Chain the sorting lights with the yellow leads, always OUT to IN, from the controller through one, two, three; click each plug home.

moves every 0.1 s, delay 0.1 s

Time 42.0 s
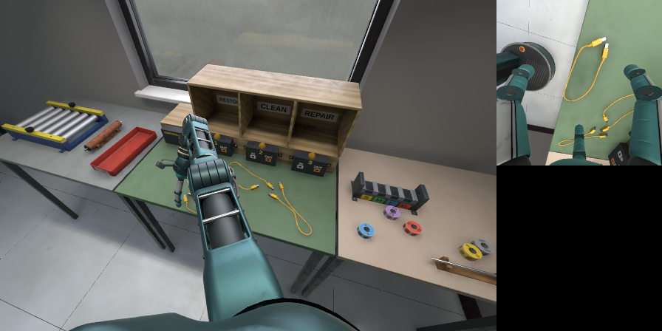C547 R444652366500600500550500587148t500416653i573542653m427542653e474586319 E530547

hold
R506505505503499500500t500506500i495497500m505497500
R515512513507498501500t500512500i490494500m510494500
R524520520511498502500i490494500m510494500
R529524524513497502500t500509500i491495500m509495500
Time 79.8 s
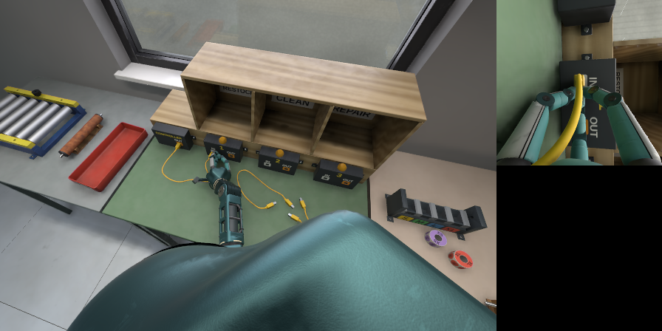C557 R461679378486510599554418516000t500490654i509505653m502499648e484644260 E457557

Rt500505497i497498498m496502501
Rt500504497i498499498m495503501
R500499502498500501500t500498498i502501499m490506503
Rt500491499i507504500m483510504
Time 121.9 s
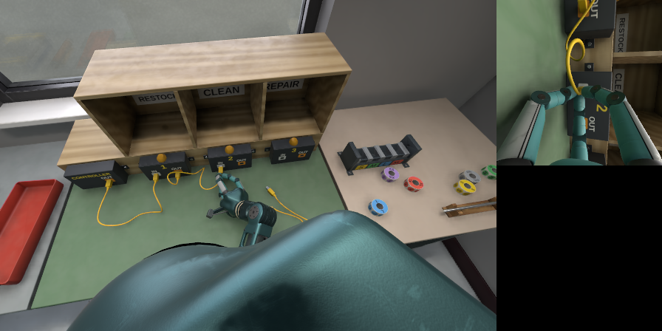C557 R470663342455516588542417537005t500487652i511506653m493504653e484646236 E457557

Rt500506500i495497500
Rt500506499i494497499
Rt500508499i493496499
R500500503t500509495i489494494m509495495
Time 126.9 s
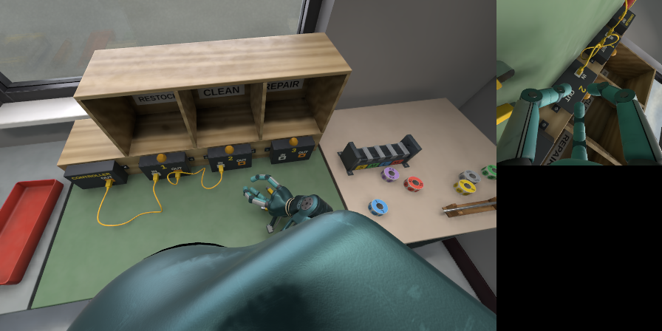C557 R498655329421525557473404505031t500476652i521512652m480512652e495645251 E457557

R514504491513482484500
R514503491513482484500
R514503492513482483500
R514503492513482483500
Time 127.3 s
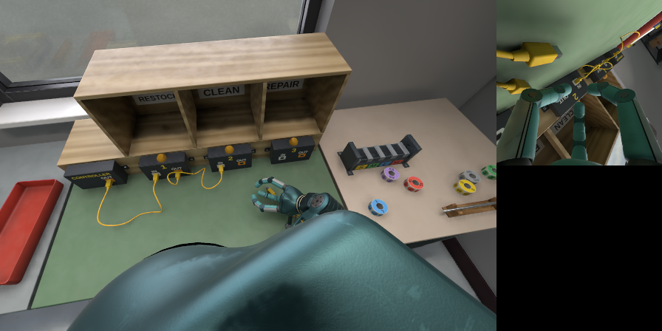C557 R504657325416535540453415477031t500476652i521512652m480512652e499645254 E457557

R514503491513481483500
R514503491513481483500
R513503491512482484500
R512503492512483485500
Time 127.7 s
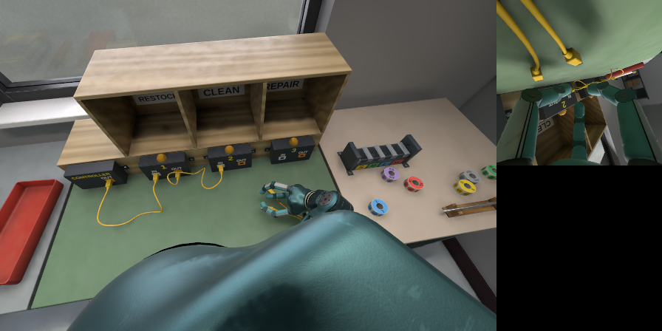C557 R510659321417550525445435448031t500476652i521512652m480512652e502644256 E457557

R511503492511485486500
R510502493510486487500
R509502494509488489500
R507502495507490491500
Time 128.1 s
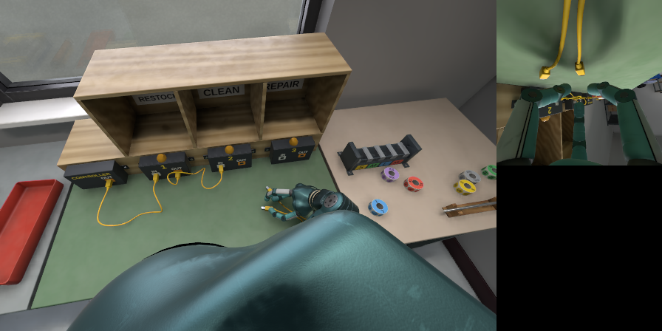C557 R515660317424563516448456427031t500476652i521512652m480512652e503643256 E457557

R504501497504494495500
hold
hold
hold
R496509500
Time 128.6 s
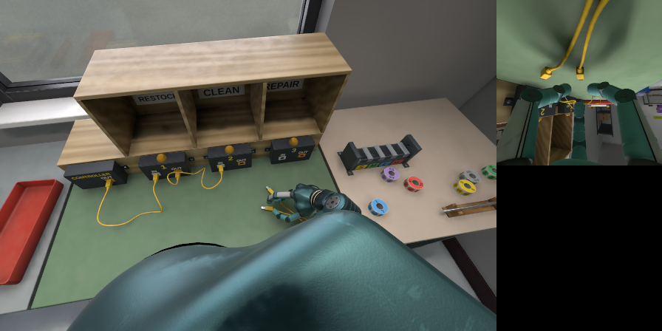C557 R517661316427567514451463421031t500476652i521512652m480512652e504643256 E457557

R492518500t500503500i498499500m502499500
R492520500499501500500t500502499m502499499
R495516500t500506498i493496497m507496497
R497512500t500504500i497498500m503498500
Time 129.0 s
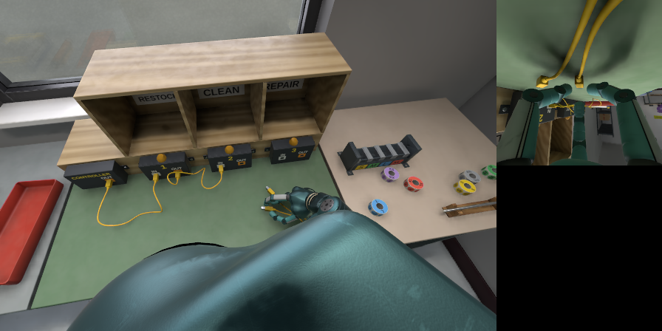C557 R515666316427567514451463421029t500478652i520512652m480511652e501644254 E457557

R499507500i497498501m502499501
R500503500t500502502m501499502
Rt500503501i497498501m503498501
Rt500504501i496497500m504498500
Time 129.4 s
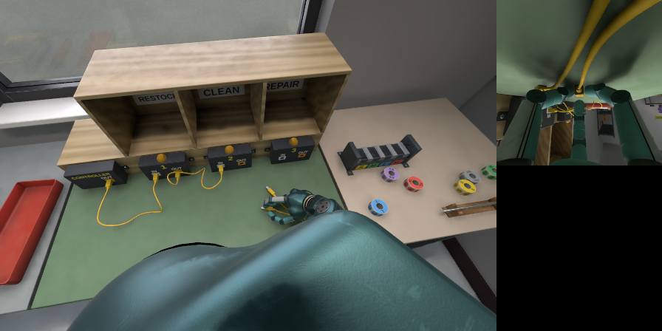C557 R514670316427567514450463422019t500483652i516509653m484509652e499645253 E457557

Rt500499500i499500500m505497500
Rt500499500m505497500
Rm505497500
Rm505497499
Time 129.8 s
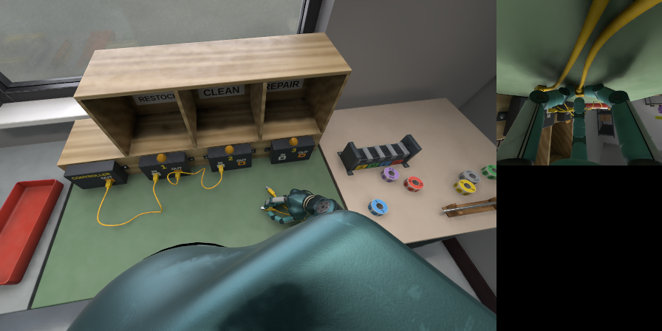C557 R514670316427567514450463422014t500484652i515509653m489506653e499645253 E457557

Rt500501500i498499499m502499499
Rt500507497i490494495m508495495
Rt500512494i484490491m515491490
R500499500t500515492i480488488m519489487
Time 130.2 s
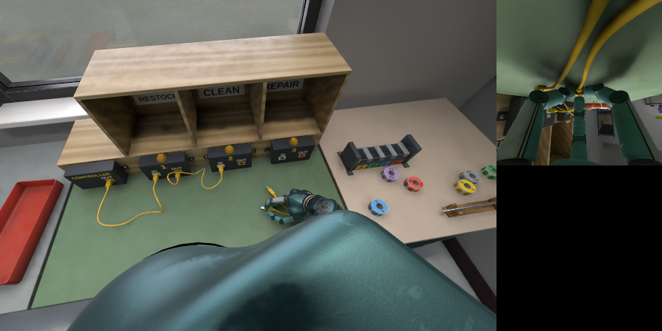C557 R514670316427567514450463422012t500485652i515509653m491505653e499645253 E457557

R499491501499501501500i481489488
R498483503497503503500m516491489
R496481507493506507500t500512494i484490491m504498498
R494484511490509511500t500511495i487491492m499500501
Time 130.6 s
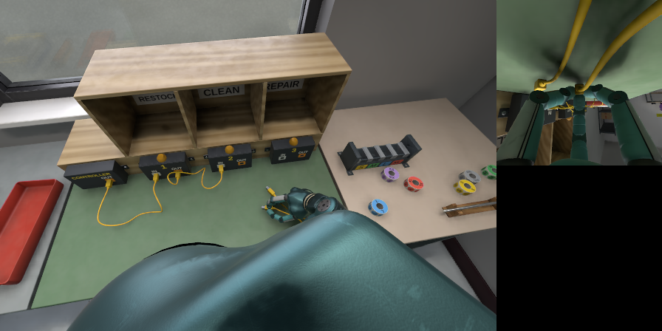C557 R513666317426566515450460423003t500486652i513507652m499500648e500644254 E457557

R492488514487512515500i487491492
R491491515485514517500i487490492m499500501
R490493515485515518500i487490491
R490495515485516518500i488489491
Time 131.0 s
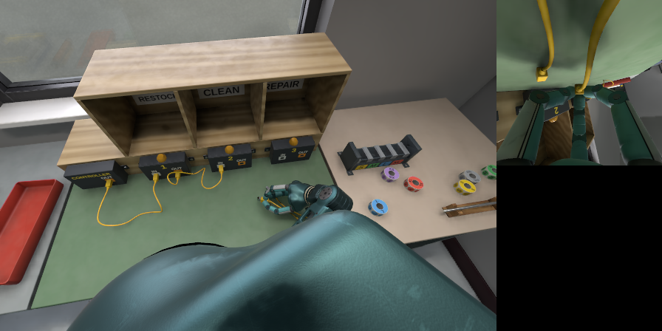C557 R510661321418554516448440438004t500486652i513507652m498501649e504643259 E457557

R491496514484516518500t501511494i488489492
R492498512484516518500t501511494i488488492
R493499511485517518500t501511494i488488492m499500500
R493500510486517517500t501511494i488488492
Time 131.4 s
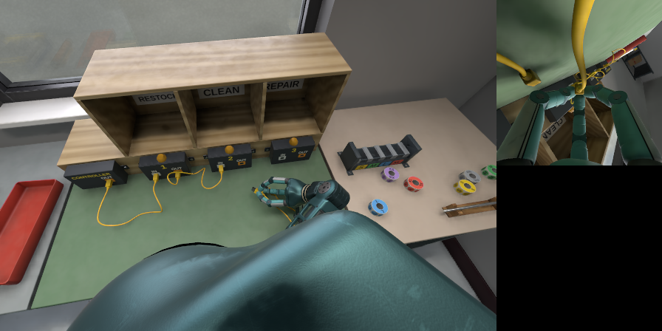C557 R505658328410534528459414471004t500486652i513507652m498501649e506642262 E457557

R493501510486517517500t501512494i488487491m499500501
R493501510485517518500t501512494i488487491m499500501
R492501509485517518500t501512494i488487491m499500501
R491501509485517518500t501512494i488487491
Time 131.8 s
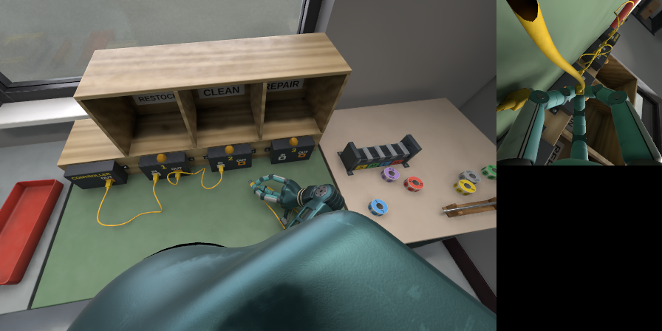C557 R503658333413518545479402499005t500486652i513507652m497502650e504642261 E457557

R490501509485517517500t501512494i488486491
R489502509484517517500t501512494i488486491
R488502508485517517500t501513493i488486491
R487503508485516517500t501513493i488486491
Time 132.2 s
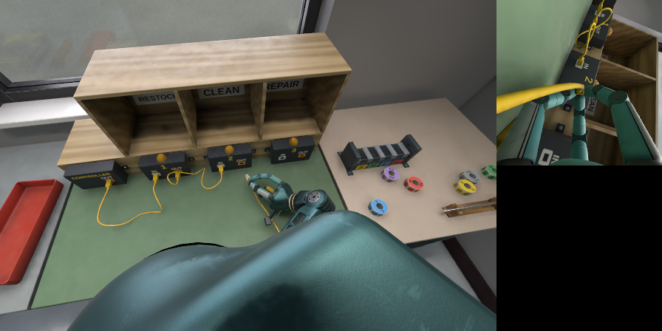C557 R499658338423509563508403524005t500486652i513507652m496502650e500644257 E457557

R489504510487514514500t501513494i488486491m500499500
R491505512490511511500t501512494i488486491m500499500
R493507515494507507500t501512494i488486491m500499500
R495508516497504504500t501512494i488486491m500499500
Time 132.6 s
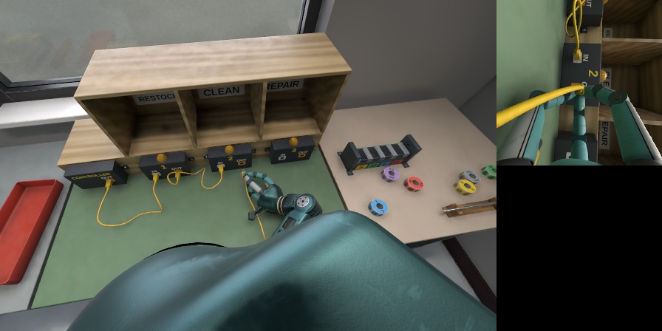C557 R494660343436508577534413537005t500486652i513507652m496502650e496645254 E457557

R498505511t501512494i488486491m500499500
Rt501512494i488486491m500499500
Rt501512494i488486491m500499500
Rt501512494i488486491m500499500
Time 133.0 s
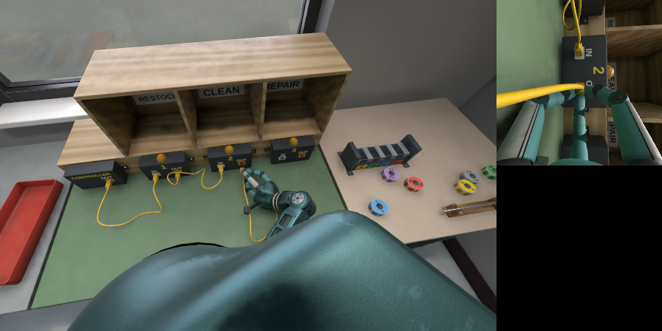C557 R493662347439507579538416538005t500486652i513507652m496502650e496645255 E457557

Rt501512494i488486491m500499500
Rt501512494i488486491m500499500
Rt501513494i488486491m500499500
Rt501513494i488486491m500499500
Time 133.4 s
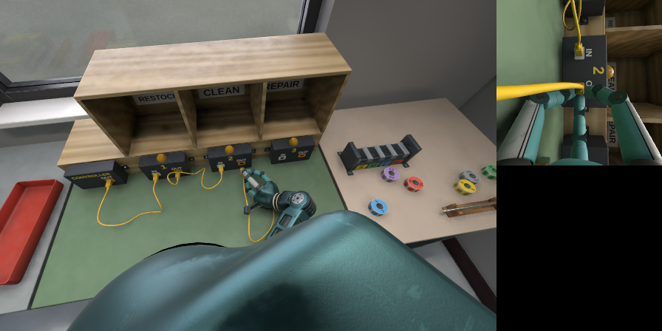C557 R493662347439507579538416538005t500486652i513507652m497502650e496645255 E457557

Rt501512493i488486490m500499499
R499501502499500500500t501512493i488486490m500499499
R499501506499500501500t501512494i488486491m500499500
R500501508t501512494i488486491m500499500
R500501508t501512494i488486491m500499500
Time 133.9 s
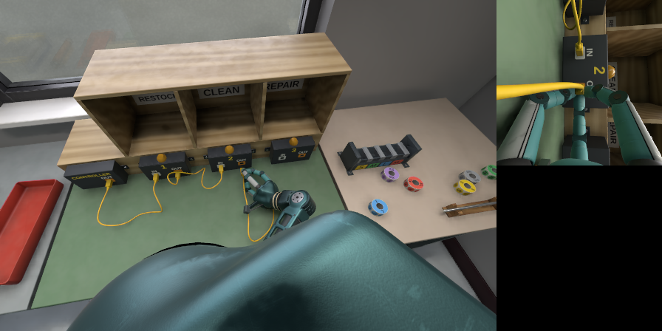C557 R493662348439508578538416539005t500486651i513507651m497502650e496645256 E457557

R500500507t501513493i488486491m500499500
R499500505t501513493i488486491m500499500
R499500505t501512493i488486491m500499500
R499500505t501512494i488486491m500499500
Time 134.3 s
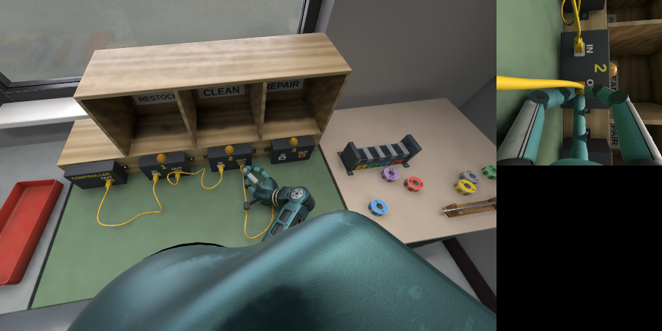C557 R492663351438507578539416539005t500486652i513507651m496502650e497644258 E457557

R499500504t501512494i488486491
Rt501513493i486485489m501499499
Rt501515492i484483488m503497498
Rt501515492i484483488m504497497
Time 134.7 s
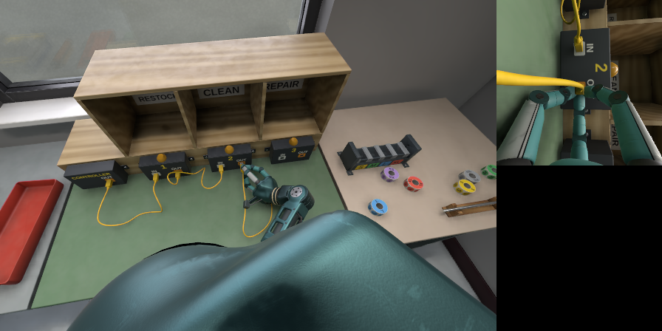C557 R492663352438507578539416539005t500486651i513507651m496502650e498644259 E457557

Rt501515492i485483488m503497498
R500500502500501500500t501518490i481481486m505496497
R499500503499505500500t501526483i472476475m515490489
R497501505498509500500t501530479i468474469m519488484
R496501505498508500500t502529480i469475470m517489486
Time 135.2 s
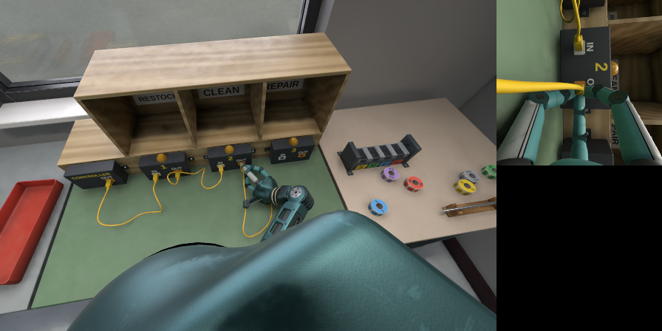C557 R492663352439508579540417538004t500487651i513507651m498501650e497644258 E457557

R496500506499505500500t502529480i469475470m516490487
Rt502528480i469475470m517489486
R497501507t502528481i469474471m516490487
Rt502528480i469474470m516490487
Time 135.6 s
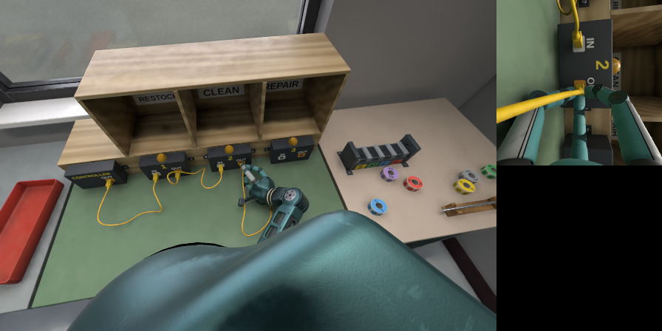C557 R492663354447509584543417536003t500487651i512507651m499501649e494645256 E457557

Rt502528481i469474470m515490488
Rt502528480i469474470m515491488
Rt502528481i469474470m514491489
Rt502525484i472477475m512492491
R497500504499500499500t501511494i487489492m505497496
R498500502t500499500i500500501m499500500
R499500501499500500500t500499500i501500500
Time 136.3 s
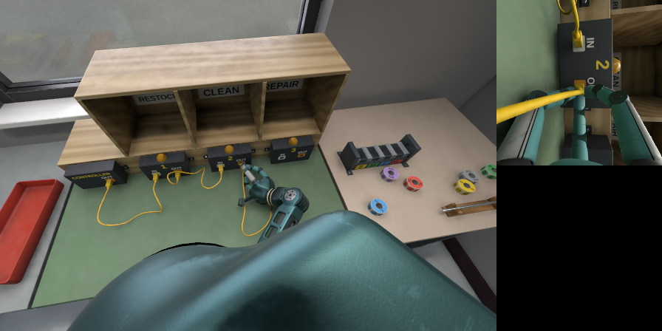C557 R492663354447510584543417536003t500487651i513507651m499501649e494645256 E457557

R499500501498500500500t500499500i501501500m498501500
Rt500499499i501501499m498501500
R499499500498500500500t500499499m498501500
R498499497498501499500m498501500
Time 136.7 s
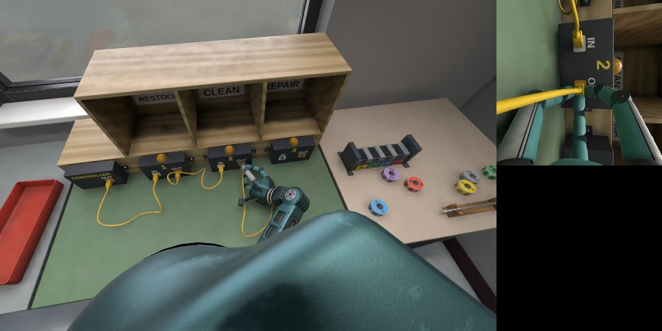C557 R492663353447512584542418538008t500484651i515509652m497502649e495645256 E457557

R498499494499502499500t500499500i501500500
R497499490499502499500i499500500
R497499488499503499500
R497500487499503498500t500501500i498499500
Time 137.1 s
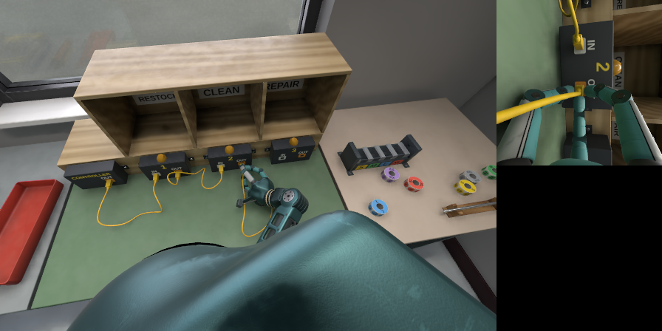C557 R491662351449514585542418539011t500482651i515509651m494503649e493645253 E457557

R497501487499503498500t500498501i501501501m495503503
R498501490499503499500t500501501i498499501
R499501494t500502502i498499501m495503503
R499500497500501499500t500503501i497498501
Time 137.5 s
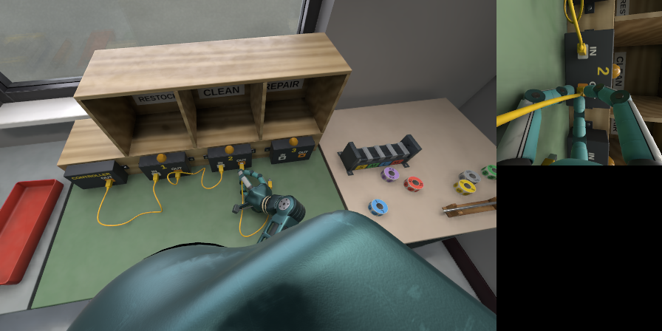C557 R490663346453517587542418538013t500482651i515509652m492504650e489646247 E457557

Rt500504500i496498500
R500500500500500500500t500505500i496498500
Rt500505500i495497500
Rt500504500
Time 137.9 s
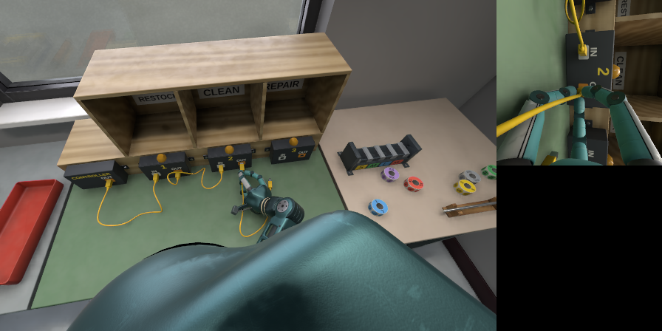C557 R490663345455517587542418538009t500486652i511506652m489506652e489646246 E457557

Rt500505500i495497500
Rt500505500i495497500
Rt500506500i494497499
Rt500506497i493496496m505497498
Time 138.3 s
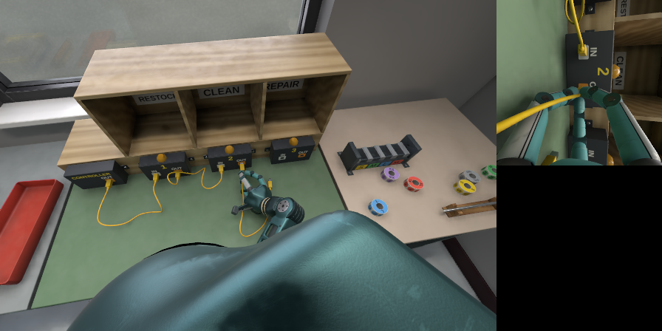C557 R490663345454517587542418538005t500490653i509505654m489506652e489646246 E457557

R500500503t500518489i477487484m520488487
R500499506t500528481i465480470m531482475
R500499507501500500500t500532478i462478465m530483473
R500499508t500528482i466480471m525486479
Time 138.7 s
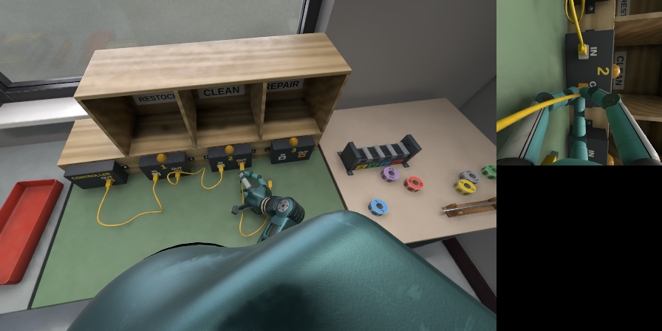C557 R490663346454517587542418538000t500491653i508505654m495503650e489646247 E457557

R499499510t500524485i471483477m520488484
R498499512t500520489i475486482m516491489
R498499512t500516492i480488487m511494493
R498499513t500512495i485491492m506496497
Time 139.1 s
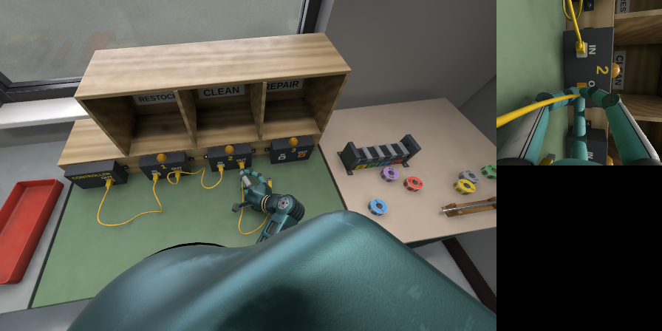C557 R490662348454516587542417538000t500491653i508505654m495503650e490646249 E457557

R497499515t500509496i489494494m502499499
R497499517
R497499517
hold
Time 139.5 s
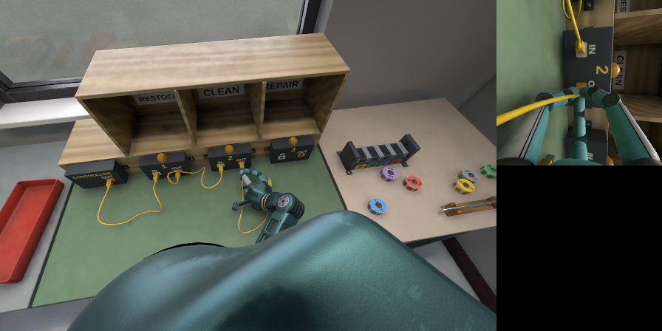C557 R490662349454517587542418538000t500490654i508505654m495503649e490646251 E457557

hold
R498499514
R499499511
R499499508
R499499506
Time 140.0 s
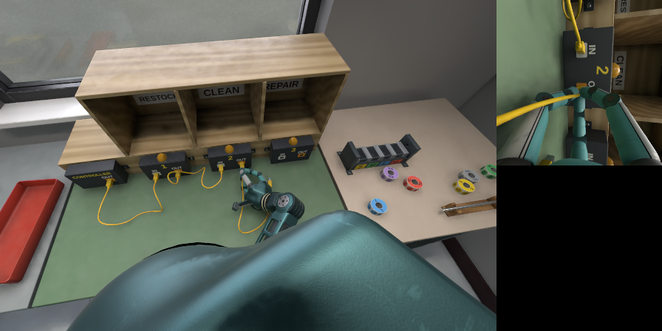C557 R490662349454517587542418538001t500490653i508505654m494504650e490646250 E457557

R500499503
R500500501
R500500502
hold
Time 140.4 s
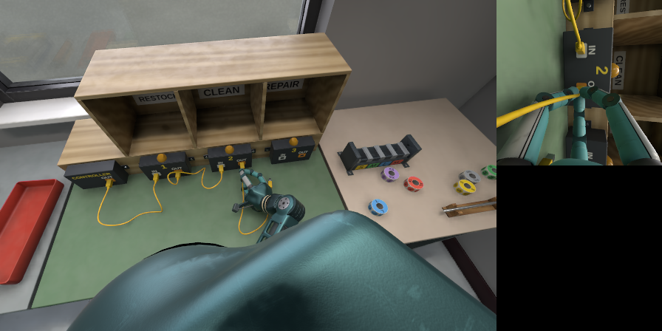C557 R491662347454517587542417538001t500490654i508505654m494504650e490646248 E457557

hold
R500500501500500500500
hold
Rm504498498
hold
R500500500
Ri488493494m505497498
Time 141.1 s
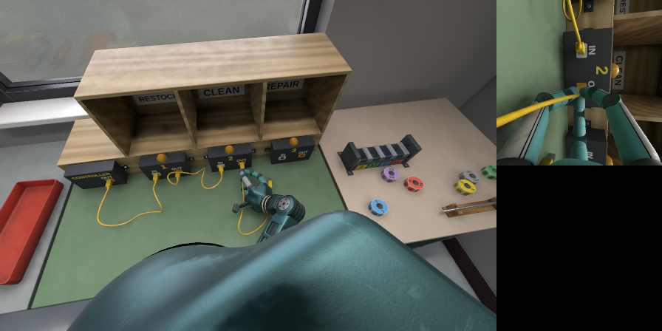C557 R491662347454516587542417538001t500490654i508505654m494503650e490646248 E457557

Ri489494494m504498498
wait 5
R500500502499500500500
R500499503498500500500t500505496i493496495m500500499
R500499503t500496498i502501498m493504501
R500499503498501499500t500490499i509505499m488507502
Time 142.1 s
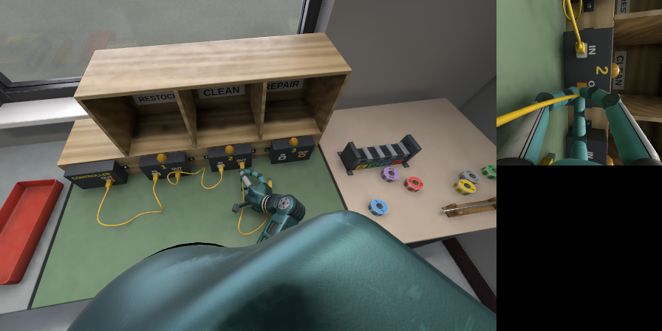C557 R491662347454518587542418539001t500490654i508505654m494503650e490646248 E457557

R501499502498501499500t500489500i511506500m487507503
R503499500498500500500t500497500i504503500m497502501
R507499497t500497500i504503500m497502501
R510499495499500500500t500496500i504502500m496502500
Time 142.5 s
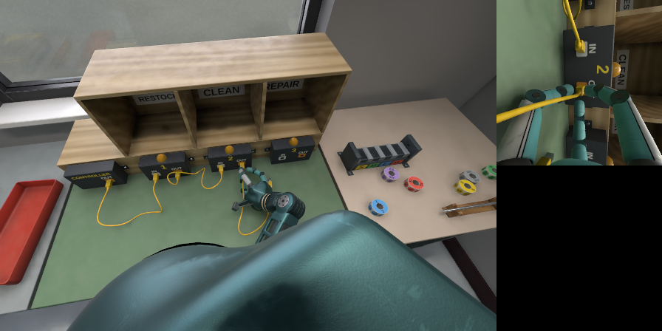C557 R491662347455520587542419540021t500481653i516509653m483510652e490646249 E457557

R513498494
R516495493
R517490493
R516485493500500499500
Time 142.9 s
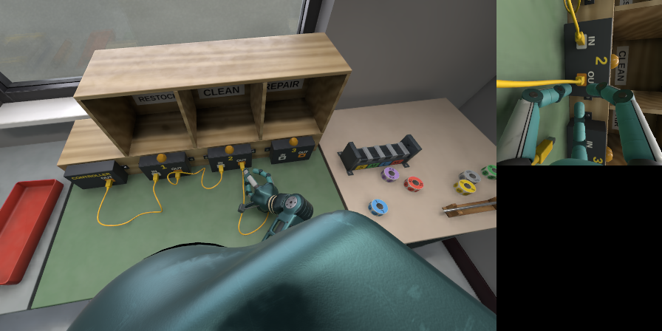C557 R497661345455521587542419541030t500477653i520511653m480512652e492646250 E457557

R514483493501500496500
R512484494501499492500
R511491497501498485500
R510497499500496479500
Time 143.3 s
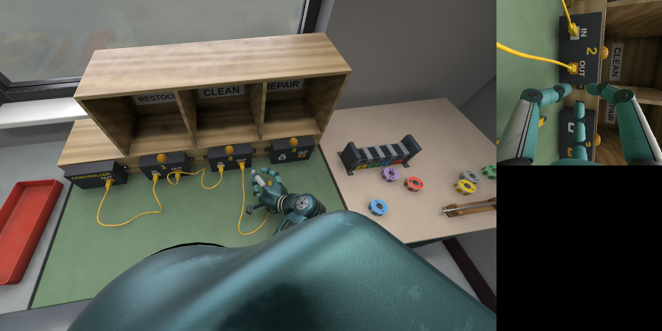C557 R503654342456523587536416541030t500477653i520512653m479512652e494646251 E457557

R509502500500496476500
R508505499500495474500
R508507497500495473500
R508507495499495473500
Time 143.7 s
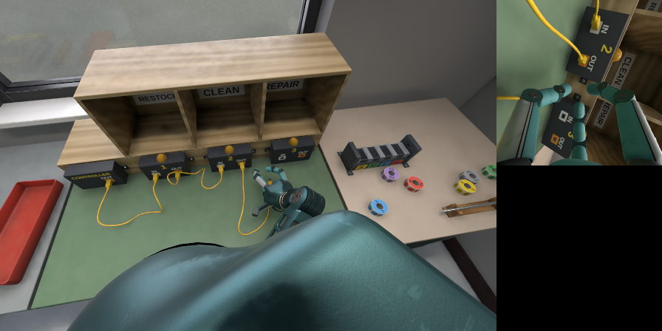C557 R507655341461537584503409542030t500476653i520512653m479512652e494645252 E457557

R508507493498495473500
R508507492497495473500
R508507492497495474500
R507506493497495474500
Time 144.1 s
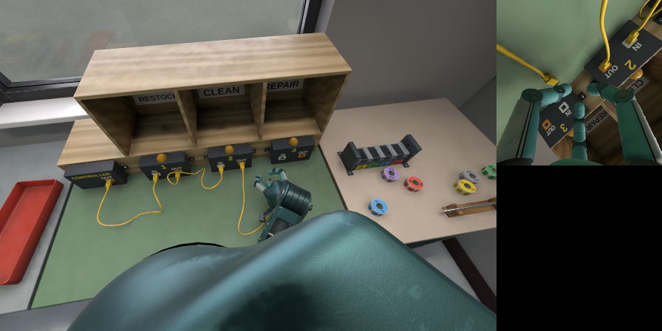C557 R511658339471551581469415542030t500476653i520512653m479512652e491646250 E457557

R505504495497495474500
R504502498497496475500
R503501500497497477500
R502501501498497479500
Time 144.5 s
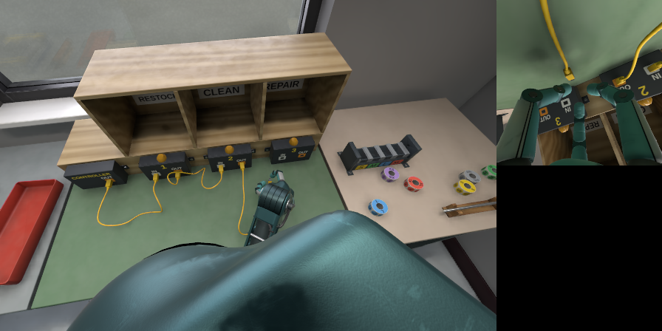C557 R514660336489564576433439542030t500476653i520512653m479512652e488646247 E457557

R501500502498498482500
R501500501498498486500
R500500500499499492500
R500500500500500497500
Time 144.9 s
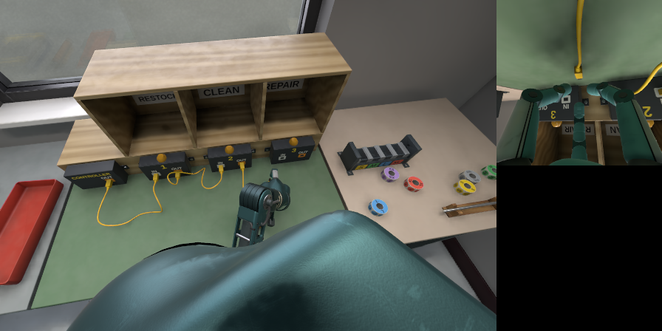C557 R515661337504567574417461540030t500476653i520512653m479512652e487646244 E457557

hold
hold
R499510503
R499519506t500503500i497498500m502499500
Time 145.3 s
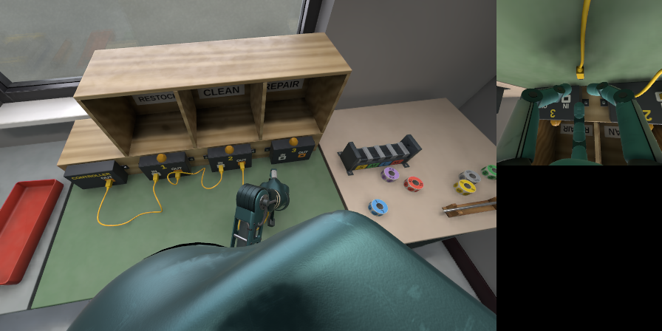C557 R515661337506567574416463540030t500476653i520512653m479512652e486646244 E457557

R499520506t500503499i497498499m502499499
R499517504t500507498i492495497m508495497
R500512502t500504500i496498500m503498500
R500507500t500503501i497498501m502499501
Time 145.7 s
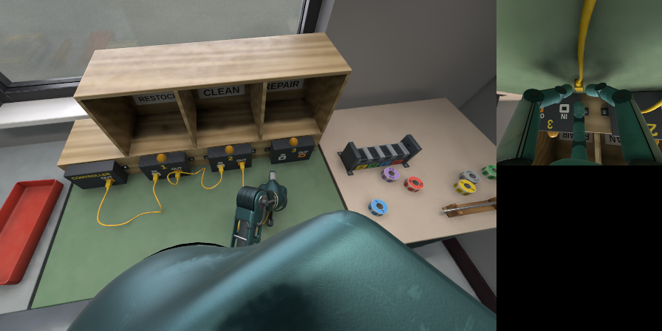C557 R515668339506567574416463540024t500480652i517510652m482510651e486646243 E457557

R500503500t500503501i498499501m501499502
Rt500499501i500500501m503498501
R499502500500500500500m504498500
Rt500498500m505497500
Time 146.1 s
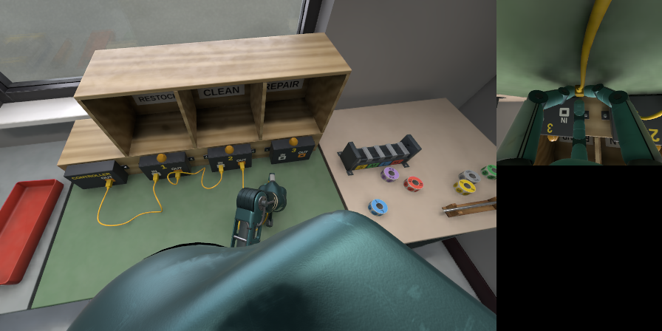C557 R515670339506567574416463540017t500484652i514508653m485509653e486646242 E457557

Ri500500499m505497499
Rm505497500
Rm505497500
hold
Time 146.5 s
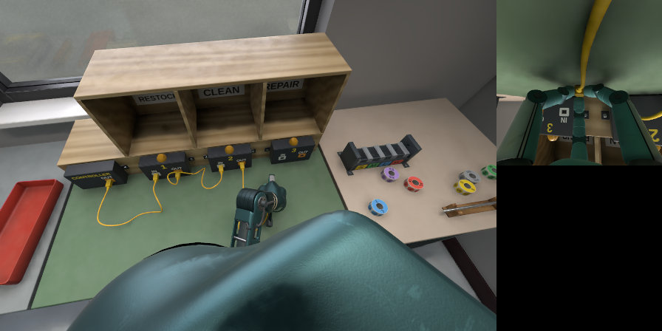C557 R515670339506567574416463540013t500483652i515509653m490506652e486646242 E457557

Rt500502499i495497498m505497497
R500502500t500505498i492496497m507496495
R500500500
R501492500500500502500
R503484501500500505500i493496496
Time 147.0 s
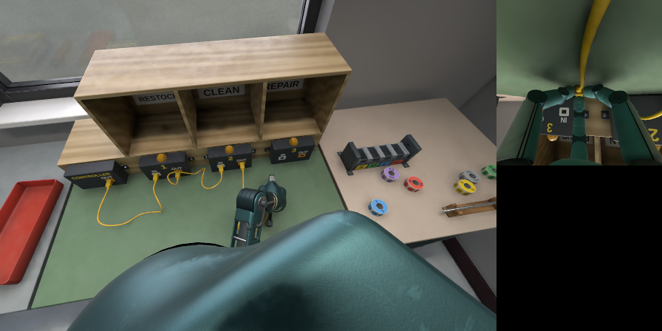C557 R515670339506567574416463540011t500484652i513508652m492505652e486646242 E457557

R505483503500501511500t500506497i492495495
R508487504500501516500t500507497i491494495
R511492504500501522500t500508497i491494495m504498498
R512495505501501525500t500509496i490493494m505497497
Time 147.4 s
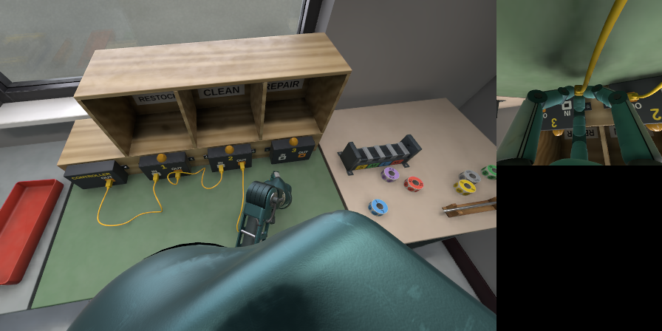C557 R516664340499567574422453541007t500484651i512507651m495503650e488646248 E457557

R513497505501501527500i489492493
R513498505501500527500t500509495i488492493
R513498506501500528500i489492493
R512498506501501528500i489491493
